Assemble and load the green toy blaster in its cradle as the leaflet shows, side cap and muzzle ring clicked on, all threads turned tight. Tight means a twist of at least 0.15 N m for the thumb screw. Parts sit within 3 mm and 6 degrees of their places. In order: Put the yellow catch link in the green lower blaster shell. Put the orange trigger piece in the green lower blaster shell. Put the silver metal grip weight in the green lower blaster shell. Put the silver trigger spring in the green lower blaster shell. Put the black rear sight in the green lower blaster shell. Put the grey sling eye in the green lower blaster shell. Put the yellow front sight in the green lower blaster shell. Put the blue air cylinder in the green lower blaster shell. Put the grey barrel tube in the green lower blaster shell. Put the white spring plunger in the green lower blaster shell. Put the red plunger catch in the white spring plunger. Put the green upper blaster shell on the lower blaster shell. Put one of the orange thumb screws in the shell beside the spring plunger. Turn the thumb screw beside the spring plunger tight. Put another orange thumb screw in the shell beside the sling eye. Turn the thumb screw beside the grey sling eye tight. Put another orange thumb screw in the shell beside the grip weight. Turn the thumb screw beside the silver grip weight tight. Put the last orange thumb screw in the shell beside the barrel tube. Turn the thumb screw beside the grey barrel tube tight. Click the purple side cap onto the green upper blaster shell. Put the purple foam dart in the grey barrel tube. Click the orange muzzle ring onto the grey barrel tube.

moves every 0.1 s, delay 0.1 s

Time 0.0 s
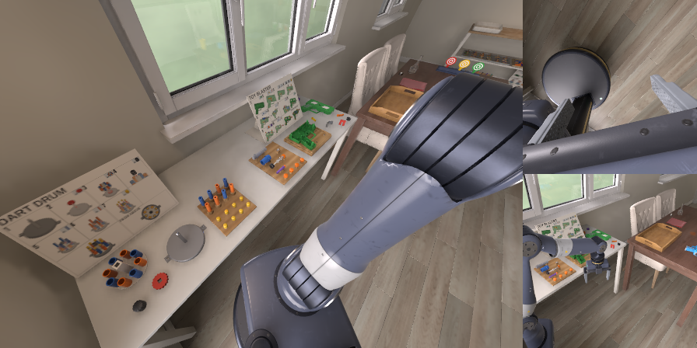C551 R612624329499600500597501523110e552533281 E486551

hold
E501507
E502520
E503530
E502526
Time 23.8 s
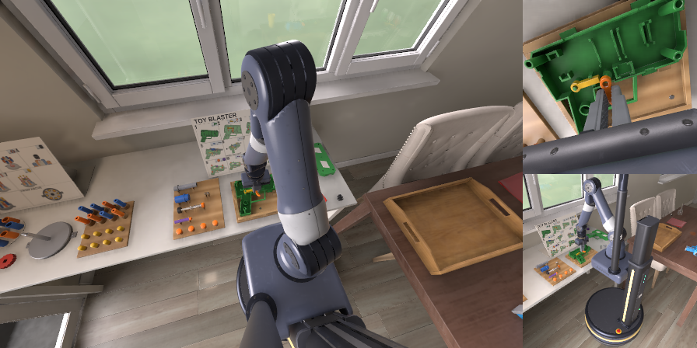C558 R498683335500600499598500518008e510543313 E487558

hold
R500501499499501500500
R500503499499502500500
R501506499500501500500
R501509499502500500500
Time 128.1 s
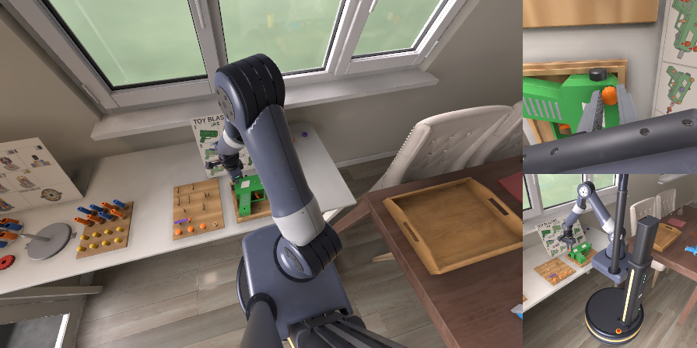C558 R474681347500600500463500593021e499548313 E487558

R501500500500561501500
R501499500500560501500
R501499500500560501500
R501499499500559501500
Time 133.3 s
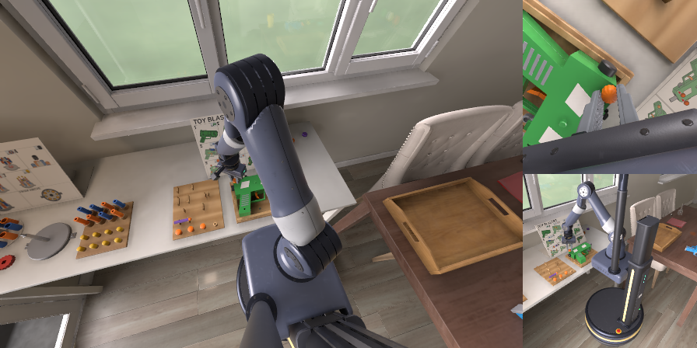C558 R474681347500600500413500549021e499548314 E487558

R500500500500559501500
R500500500500559501500
R500500500500559501500
R500500500500560502500
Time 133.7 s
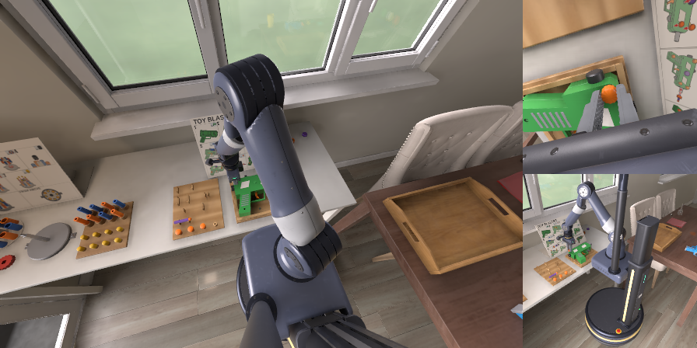C558 R474681346501600500485500599021e499549314 E487558

R500500500500560502500
R501500500500561501500
R501500500500560501500
R501500500500559501500
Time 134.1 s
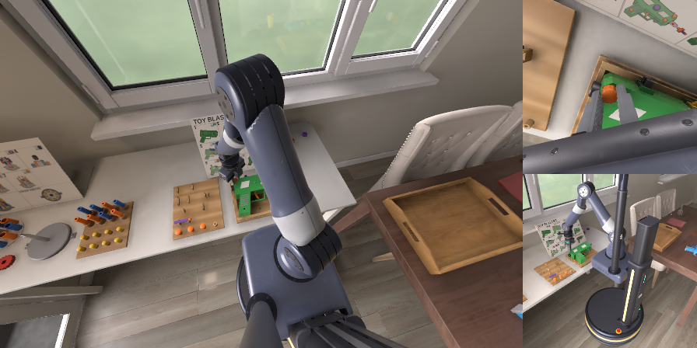C558 R474681347500600500576500565021e499548314 E487558

R501500500500559501500
R501500499500560501500
R501500499500560501500
R501500499500560501500
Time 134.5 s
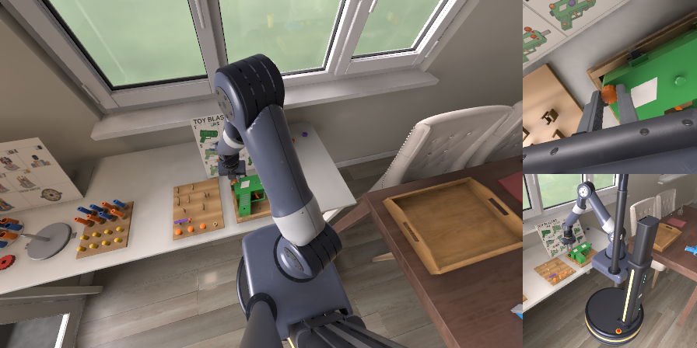C558 R474682347500600500600500493021e499549314 E487558

R501499500500560501500
R501499500500560501500
R500499500500560502500
R500500499500556502510
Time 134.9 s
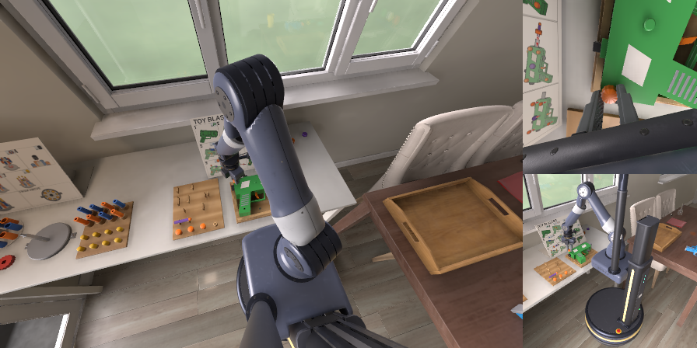C558 R474682347501600500557499418021e499549314 E487558

R501499500500534501508
R501499500500512500500
hold
R500500499501496501500
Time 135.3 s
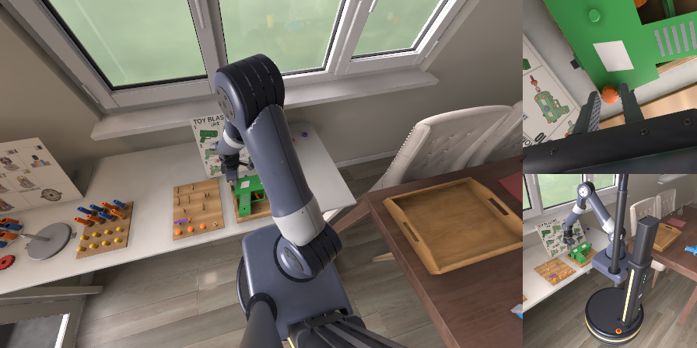C558 R474682347500600499506499400029e499549314 E487558

R500500499501475500500
R501499499500452500500
R501499500500442500500
R501499500500441500500
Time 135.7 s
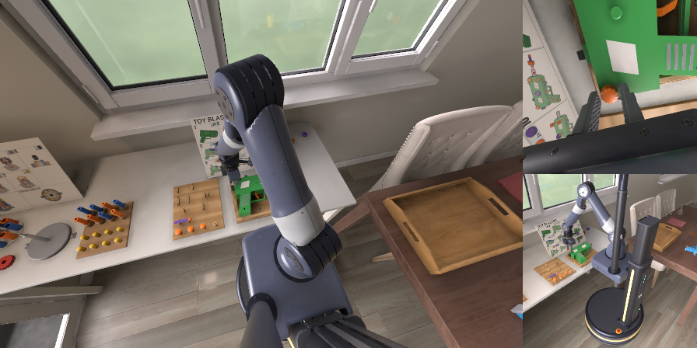C558 R474682347500600500541500409029e499549314 E487558

R501500499500440499500
R501500499500439499500
R501499500500440500500
R501499500500441500500
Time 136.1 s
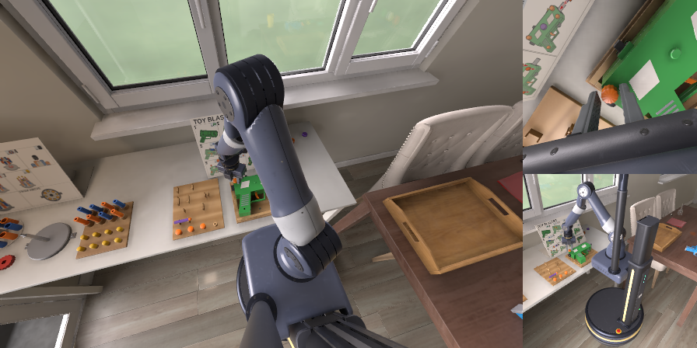C558 R474682346500600500597500476029e499549314 E487558

R501499500501440500500
R501500500501441500500
R501500499500441500500
R501500499500440499500
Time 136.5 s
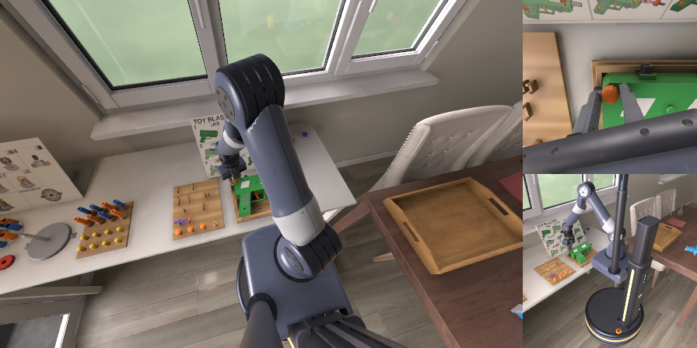C558 R474682347500600500580500560029e499548314 E487558

R501499500501440499500
R500499500500439500500
R501499500500441500500
R501500500501441499500
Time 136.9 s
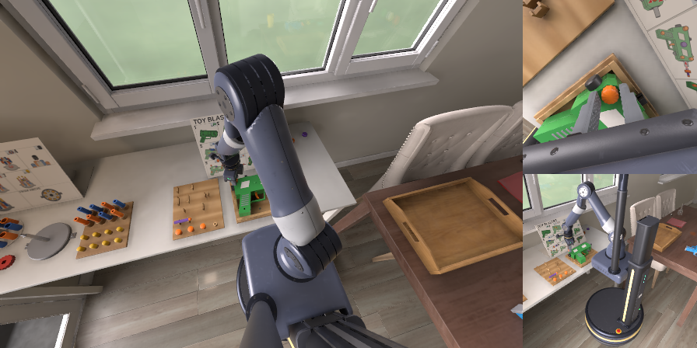C558 R474682347500600500501500600029e499549314 E487558

R501499499501440499500
R501499499500440500500
R501499500500440500500
R501500500500440500500
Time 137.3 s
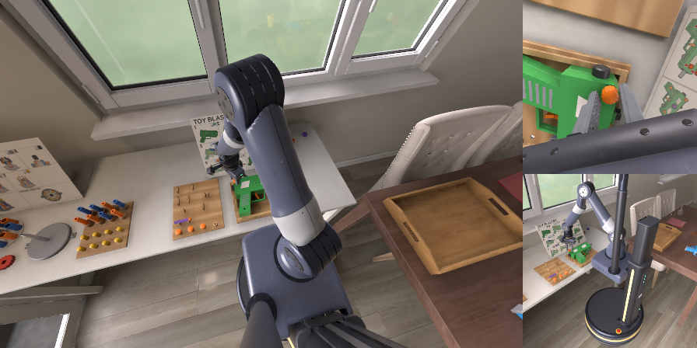C558 R474682347500600500423500564029e499548314 E487558

R500500499500440499500
R501499499501444500483
R501499500501465500500
R501499500500488500500
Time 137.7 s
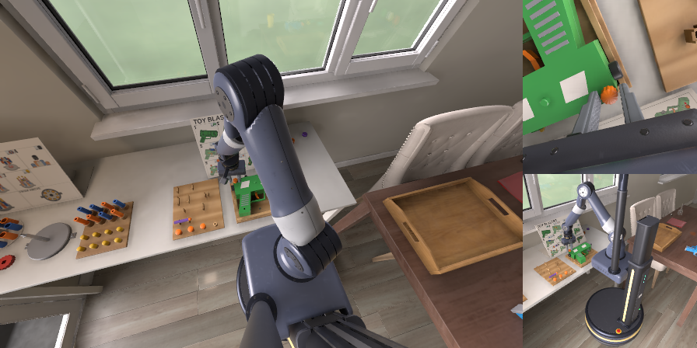C558 R474682346500600500402500481028e499549314 E487558

hold
hold
hold
R501500500500524500500
R501500500500548501500
